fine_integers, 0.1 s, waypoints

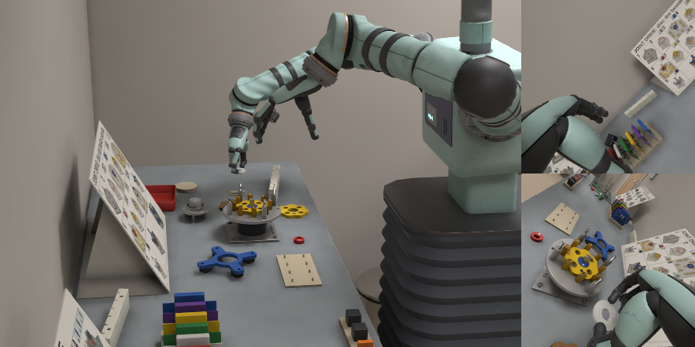R 470 -371 120, -1 1 -100, 43 90 0, 18, tips 13 17 92, 14 59 92, 6 37 53. L 437 239 405, 0 0 -100, -100 0 0, 81, tips 13 10 103, 18 -89 104, 3 -90 105. Base. Camera 646 1688 859, -11 -94 -34, -99 11 0
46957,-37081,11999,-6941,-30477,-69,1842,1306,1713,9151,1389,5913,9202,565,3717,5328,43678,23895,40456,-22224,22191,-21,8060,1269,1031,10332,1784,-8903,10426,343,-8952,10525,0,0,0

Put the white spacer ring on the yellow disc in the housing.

46294,-33989,13999,-7318,-30610,70,386,1503,2813,8752,1565,4829,8773,563,3713,5323,43696,23859,40445,-22228,22210,11,8060,1267,1031,10331,1784,-8903,10426,343,-8952,10525,-1,-4,2
